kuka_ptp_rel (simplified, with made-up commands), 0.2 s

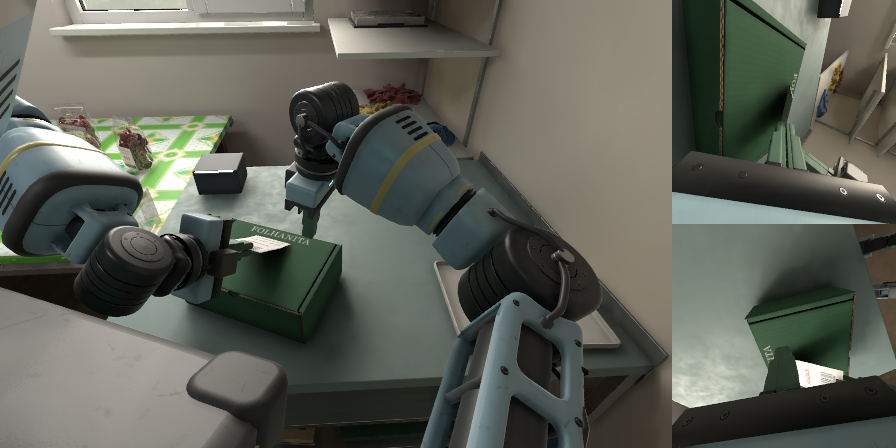R joints 114 19 -69 87 -91 101 -18, 532 -43 146, 2 17 -99, -100 7 -1, 0. L joints 143 18 -111 137 -134 89 31, 458 43 143, 84 -7 -54, 54 -5 84, 0. Torso joints 402. Base. Camera 115 -225 503, 76 24 -61, 30 -95 -1

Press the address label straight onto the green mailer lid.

R: PTP_REL {A1 0.61, A2 -5.27, A3 -1.04, A4 -4.42, A5 -1.10, A6 -0.94, A7 0.76}
L: PTP_REL {A1 -1.87, A2 -1.03, A3 -1.45, A4 1.24, A5 -2.32, A6 1.73, A7 2.33}
L: GRIP(0.0)
